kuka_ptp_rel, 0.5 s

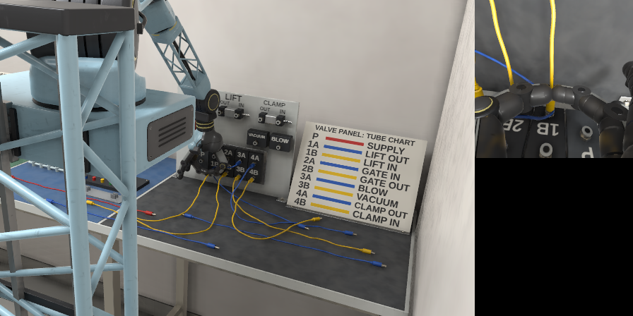R joints -28 78 -25 72 -137 -30 73, 863 163 919, 15 -3 -99, -5 100 -4, 0, tips 0 -13 159, 30 95 177, 0 6 162, -30 94 177. Torso joints 829. Camera -487 -442 1528, 88 33 -34, 37 -93 6

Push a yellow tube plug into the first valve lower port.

PTP_REL {A1 -0.19, A2 -0.58, A3 0.35, A4 1.43, A5 0.37, A6 0.89, A7 -0.65}
